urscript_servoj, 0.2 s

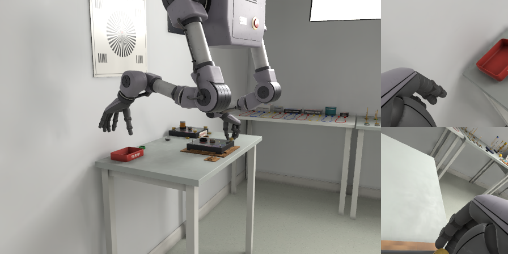R joints -24 0 99 -34 -91 115, 205 -379 62, 0 0 -100, -36 -93 0, 20, tips 14 28 125, 22 63 126, 5 64 126, -12 42 56, -28 39 52. L joints -30 4 133 2 -66 3, 311 280 191, 0 0 -100, -100 0 0, 96, tips 15 12 123, 26 -105 124, 5 -107 125, -16 -106 122, -40 -102 103. Torso joints 653. Base. Camera -664 1054 434, 61 -77 -19, -78 -63 0
servoj([-0.4158, 0.0026, 1.7345, -0.5953, -1.5854, 2.0144]) # right
rq_move(201) # right
set_thumb([0.014, 0.028, 0.125]) # right
set_index([0.022, 0.063, 0.126]) # right
set_middle([0.005, 0.064, 0.126]) # right
set_ring([-0.012, 0.042, 0.056]) # right
set_little([-0.028, 0.039, 0.052]) # right
servoj([-0.5195, 0.0617, 2.3225, 0.0270, -1.1566, 0.0459]) # left
rq_move(0) # left
set_thumb([0.015, 0.012, 0.123]) # left
set_index([0.026, -0.105, 0.124]) # left
set_middle([0.005, -0.107, 0.125]) # left
set_ring([-0.016, -0.106, 0.122]) # left
set_little([-0.040, -0.102, 0.103]) # left
set_torso([0.653])
set_base([0.000, 0.000, 0.0000])

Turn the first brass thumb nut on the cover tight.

servoj([-0.5541, 0.0123, 1.8011, -0.6732, -1.2625, 1.7016]) # right
rq_move(186) # right
set_thumb([0.014, 0.024, 0.125]) # right
set_index([0.022, 0.066, 0.126]) # right
set_middle([0.005, 0.067, 0.126]) # right
set_ring([-0.012, 0.041, 0.056]) # right
set_little([-0.028, 0.039, 0.051]) # right
servoj([-0.5190, 0.0589, 2.3224, 0.0261, -1.1565, 0.0439]) # left
